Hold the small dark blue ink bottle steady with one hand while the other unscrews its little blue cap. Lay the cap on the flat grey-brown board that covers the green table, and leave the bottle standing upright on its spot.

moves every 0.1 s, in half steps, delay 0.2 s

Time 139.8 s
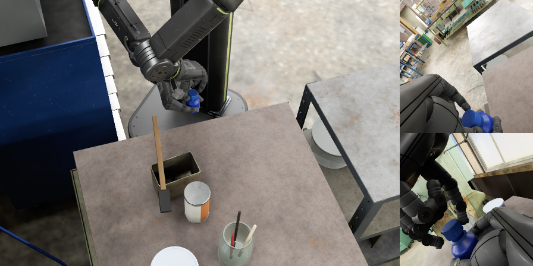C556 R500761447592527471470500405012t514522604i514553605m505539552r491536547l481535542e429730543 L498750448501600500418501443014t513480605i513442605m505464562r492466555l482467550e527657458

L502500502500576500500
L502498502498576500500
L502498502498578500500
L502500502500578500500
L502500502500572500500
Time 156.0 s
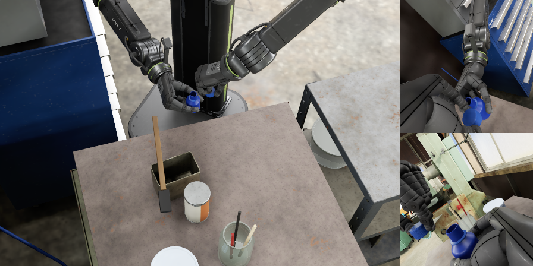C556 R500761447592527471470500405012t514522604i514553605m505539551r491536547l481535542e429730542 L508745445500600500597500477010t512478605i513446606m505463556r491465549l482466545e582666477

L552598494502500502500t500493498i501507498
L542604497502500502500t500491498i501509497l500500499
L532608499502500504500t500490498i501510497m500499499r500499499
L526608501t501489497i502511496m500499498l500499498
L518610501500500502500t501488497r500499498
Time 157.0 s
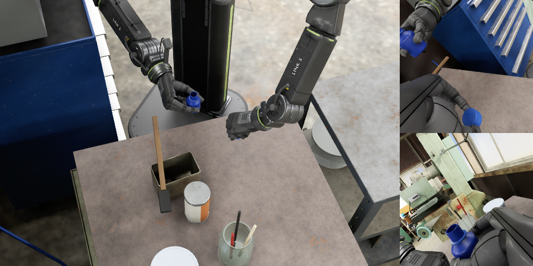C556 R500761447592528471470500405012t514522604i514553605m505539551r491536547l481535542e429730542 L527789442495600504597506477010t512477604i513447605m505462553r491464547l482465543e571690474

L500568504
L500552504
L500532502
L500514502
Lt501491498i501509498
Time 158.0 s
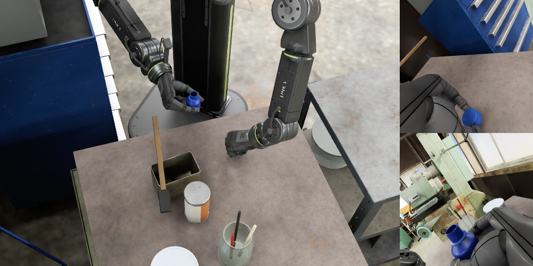C556 R500761447592528471470500405012t513521604i514553605m505539551r491536547l481535542e429730542 L528808442495600503597505478010t512477604i513446606m505463553r491464547l482465543e557707477

L500506502
L500506502
L500504502
L500498502i501507498m500500501l500500501
Lt501493499i501508498
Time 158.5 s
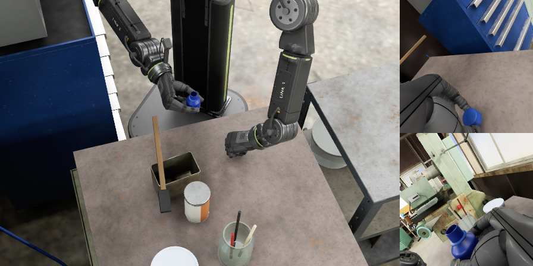C556 R500761447592528471470500405012t513521604i514553605m505539551r491536547l481535542e429730542 L527809442495600503597505478010t512477605i513446606m505463555r492465549l482466544e556708477

hold
Lt501492498
Lt500492498m500500499l500500499
hold
Lt500494499i501506499
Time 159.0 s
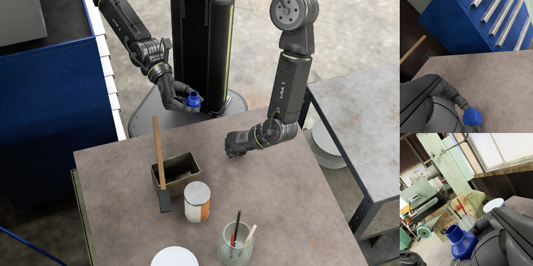C556 R500761446592528471470500405012t513521604i514553605m505539551r491536547l481535542e429730542 L527809442495600503597505478010t513477605i513446606m505463556r492465550l482466545e557708477

L500500502t500498500i500502500m500500501l500500501
Lt501501500i500499500m500500501l500500501
Lt501502500
Lt500503500i500499500
Lt500503500i500498500
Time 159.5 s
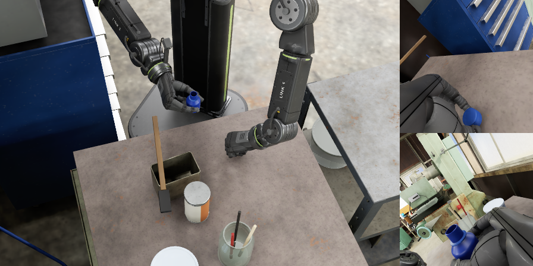C556 R500761447592528471470500405012t513521604i514553605m505539551r491536547l481535542e429730542 L527809442495600503597505478011t512478605i513445606m505463556r492465549l482466545e556708477

L502500502t500507500i500493499m500500501r500500501
Lt500509500m500500502r500501502l500500501
Lt500509500r500502503
Lt500507500m500500505r500502503l500500501
Lt500505500l500500501
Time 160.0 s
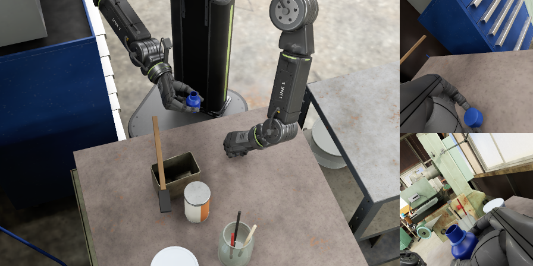C556 R500761447592527471470500405012t513521604i514553605m505539551r491536547l481535542e429730542 L527809442495600503597505478018t513482604i513439605m505463557r492465550l481466545e556708477

Lr500500502l500500501
Lm500500502l500500501
Lr500499502l501501503
Lt500502500
Lt500501500
hold
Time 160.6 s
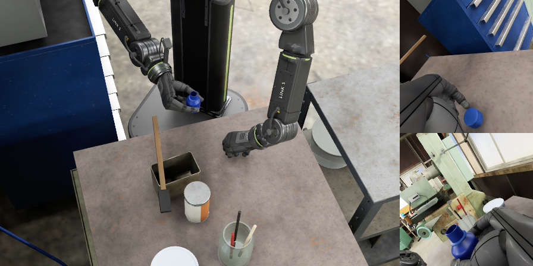C556 R500761447592527471470500405012t513521604i514553605m505539551r491536547l481535542e429730542 L527809442496600503597505478024t513487604i513437605m505463562r492467554l481466548e556708477

hold
L500478502t500500501
Rt500516496 L502452502500502502500
L502426504494506504500t500497500
L504410508486512510500i500501500
L502402512478518513500
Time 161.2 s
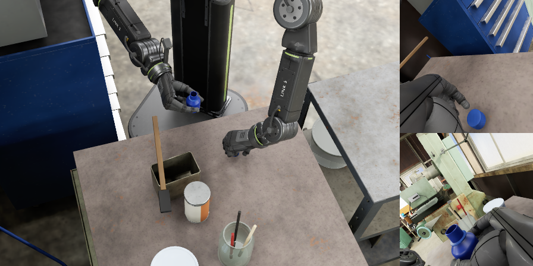C556 R500761447592527471470500405012t513521604i514553605m505539551r491536547l481535542e429730542 L527806442495600503597505478025t512488605i513437605m505463562r492466555l482467550e560705476

L501398516473524517500t500498500
L501398516469526519500t500499500
L499398516469528519500
L499400518469528519500
L497402520469528519500
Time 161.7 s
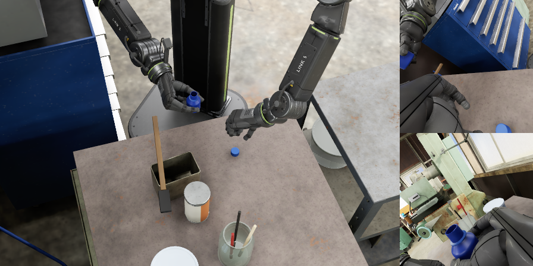C556 R500761447592527471470500405012t513521604i514553605m505539551r491536547l481535542e429730542 L528786444486598488593509464021t513484604i513438605m505463562r492466555l482467550e577688478

L495402522467528519500
L491402522467528519500
L485404521467528519500
L481406523469528521500
L475410525469528521500
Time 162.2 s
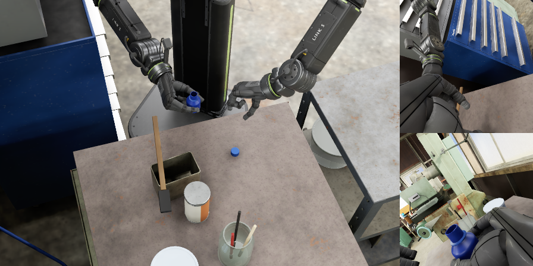C556 R500761447592527471470500405012t513521604i514553605m505539551r491536547l481535542e429730542 L527765447470591470582509444021t513484604i513438605m505463562r492466555l482467550e590676487

L465414527469528519500
L451426526467528519500
L437442526469526517500
L425472515478518513500
L420500505
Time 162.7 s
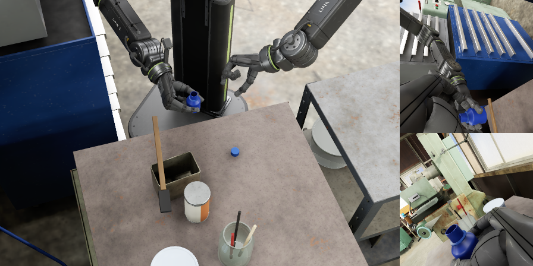C556 R500761447592527471470500405012t513521604i514553605m505539551r491536547l481535542e429730542 L520746452451577458568504427021t513484604i513438605m505463562r492466555l482467550e596668495

L430520494
L446528486
L470522491
L488512496
hold
